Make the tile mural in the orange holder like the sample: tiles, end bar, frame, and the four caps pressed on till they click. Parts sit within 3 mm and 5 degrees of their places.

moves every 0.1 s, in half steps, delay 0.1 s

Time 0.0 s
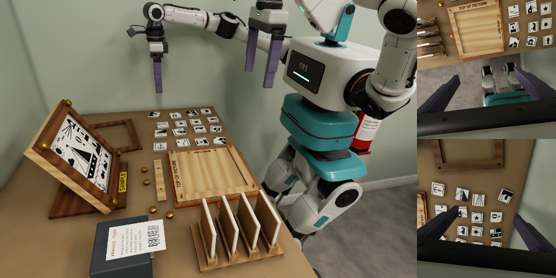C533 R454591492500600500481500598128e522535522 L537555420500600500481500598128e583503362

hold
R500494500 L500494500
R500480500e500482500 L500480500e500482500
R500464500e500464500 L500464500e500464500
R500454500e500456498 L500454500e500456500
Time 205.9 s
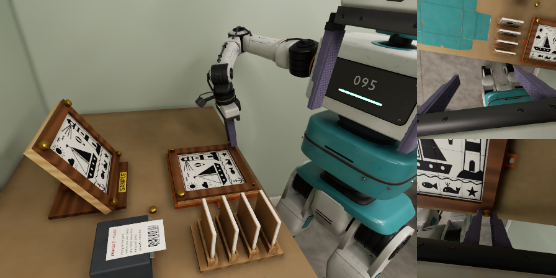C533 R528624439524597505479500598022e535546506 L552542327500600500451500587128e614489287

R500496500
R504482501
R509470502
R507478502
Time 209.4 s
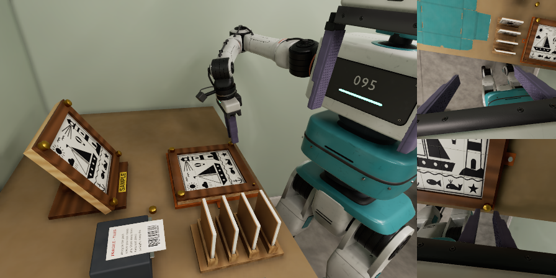C533 R528620439524597505479500598030e536545507 L552542327500600500451500587128e614489287

R500524500
R500514500
hold
R500502500
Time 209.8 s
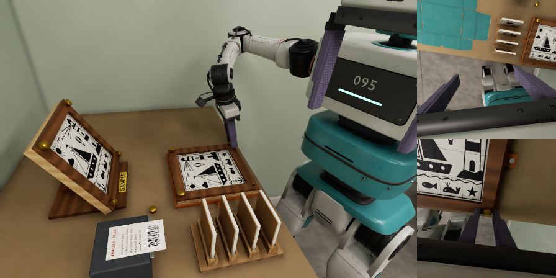C533 R528624439524597505479500598030e535546506 L552542327500600500451500587128e614489287

R500500500500500500470
hold
hold
hold
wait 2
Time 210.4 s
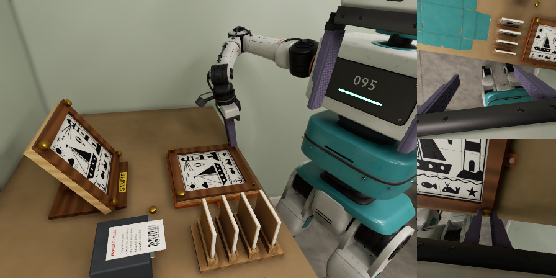C533 R528624439524597505479500598019e535546506 L552542327500600500451500587128e614489287

hold
hold
R500502500
hold
R500500500
R500498500
hold
hold
R500498500500500500511
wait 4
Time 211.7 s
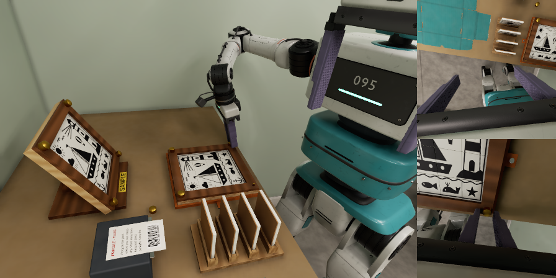C533 R528624439524597505479500598030e535546506 L552542327500600500451500587128e614489287

R500500500
R500490500
R500474500
R488464485500500502500
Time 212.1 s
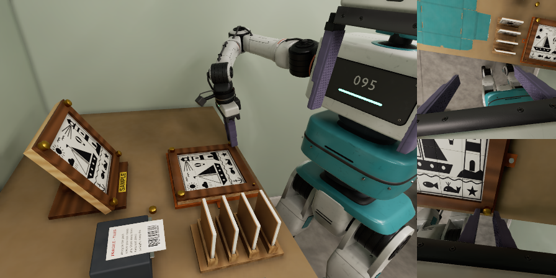C533 R528622439524597505479500598030e535546506 L552542327500600500451500587128e614489287

R465466459499500504500
R445478440500500506500e435512455
R436490426498500507500e425508439
R432498420498500507500e429512433
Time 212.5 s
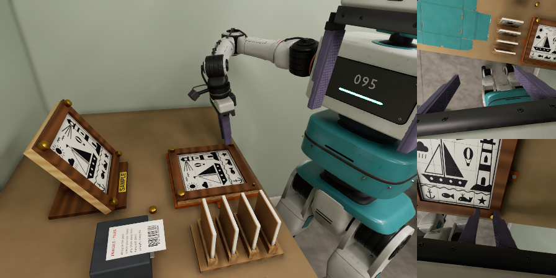C533 R520616430520598505479500598030e527547501 L552541327500600500451500587128e614488287

R430500421498500507500e434512426
R432502418498500509500e442514426
R430500419498500509500e448510424
R430500421498500509500
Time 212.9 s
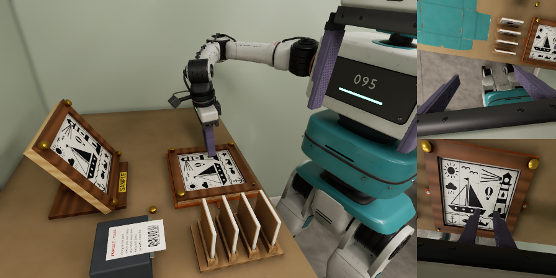C533 R505616412516599504479500598030e512550485 L552541327500600500451500587128e614488287

R430500419498500509500
R430500419498500509500
R430500419496500509500
R430500419496500509500
